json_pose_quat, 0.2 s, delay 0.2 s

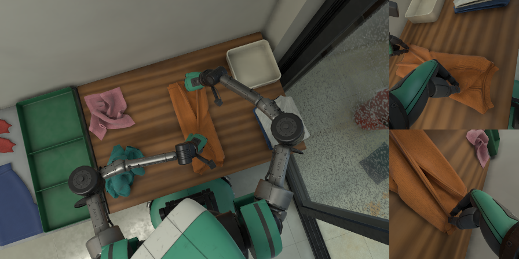R 634 -201 32, 32 -21 -92, 10 98 -19, 0, tips 14 37 126, 17 50 125, 6 45 63, -10 43 56, -22 41 51. L 343 -122 53, -27 11 -96, -66 70 27, 0, tips 14 -39 126, 16 -53 126, 7 -45 63, -10 -43 56, -22 -42 51. Base. Camera 262 -72 1164, 16 -5 -99, -31 -95 0
{"right": {"position": [0.634, -0.201, 0.032], "rotation": [0.166, 0.034, 0.980, -0.101], "gripper": 0.000, "thumb": [0.014, 0.037, 0.126], "index": [0.017, 0.050, 0.125], "middle": [0.006, 0.045, 0.063], "ring": [-0.010, 0.043, 0.056], "little": [-0.022, 0.041, 0.051]}, "left": {"position": [0.343, -0.122, 0.053], "rotation": [0.105, 0.373, -0.916, -0.103], "gripper": 0.000, "thumb": [0.014, -0.039, 0.126], "index": [0.016, -0.053, 0.126], "middle": [0.007, -0.045, 0.063], "ring": [-0.010, -0.043, 0.056], "little": [-0.022, -0.042, 0.051]}, "base": [0.000, 0.000, 0.000]}

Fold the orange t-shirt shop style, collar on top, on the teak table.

{"right": {"position": [0.634, -0.217, 0.036], "rotation": [0.166, 0.033, 0.982, -0.085], "thumb": [0.017, 0.058, 0.119], "index": [0.020, 0.033, 0.118], "little": [-0.021, 0.041, 0.051]}, "left": {"position": [0.342, -0.153, 0.067], "rotation": [0.090, 0.377, -0.919, -0.066], "thumb": [0.017, -0.060, 0.119], "index": [0.020, -0.033, 0.118], "middle": [0.007, -0.045, 0.062], "little": [-0.021, -0.041, 0.052]}}
